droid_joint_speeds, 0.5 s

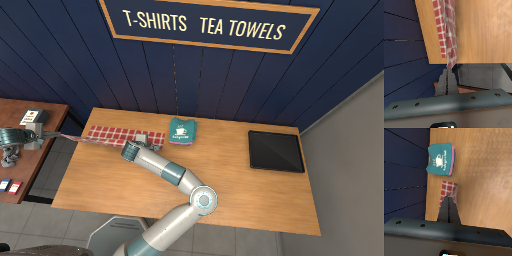R joints 100 52 -88 121 -107 85 -20, 634 -253 1059, 49 0 -87, -87 0 -49, 2. L joints 101 53 -89 121 -106 84 -21, 633 262 1060, 49 0 -87, -87 0 -49, 2. Torso joints 681. Base. Camera 278 -496 1970, 47 2 -88, 10 -99 4

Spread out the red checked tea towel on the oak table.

[-0.12, 0.10, -0.06, 0.31, 0.04, 0.03, 0.21, 1.00, -0.11, 0.10, -0.07, 0.30, 0.05, 0.03, 0.19, 1.00, 0.000, 0.000, 0.000, 0.000]
